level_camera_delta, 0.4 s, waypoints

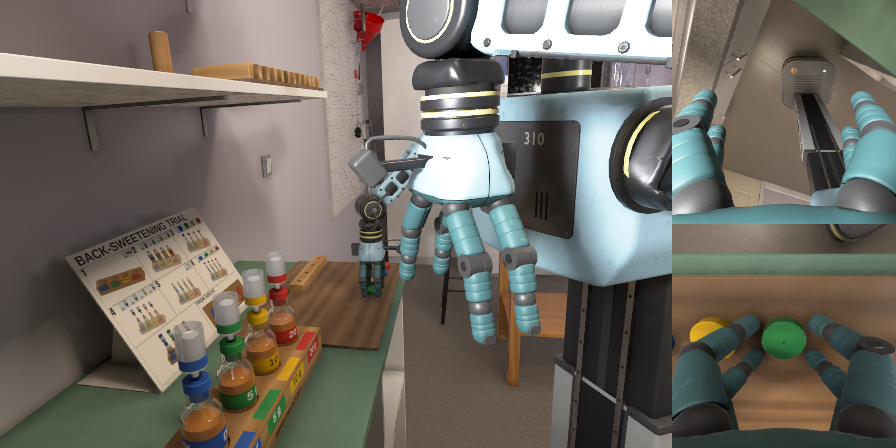R 72 461 1095, 0 100 0, -23 0 -97, 41, tips 18 -29 131, 19 29 131, -19 29 131, -19 -29 131. L 97 154 352, 0 100 0, -26 0 96, 112, tips 19 66 131, 19 -66 131, -19 -66 131, -19 66 131. Base. Camera 485, -2 25 97, 100 6 0

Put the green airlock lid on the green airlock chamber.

R501502500500500500481t500512500i500488500m500488500r500512500 L500500500500500500500 B500500501
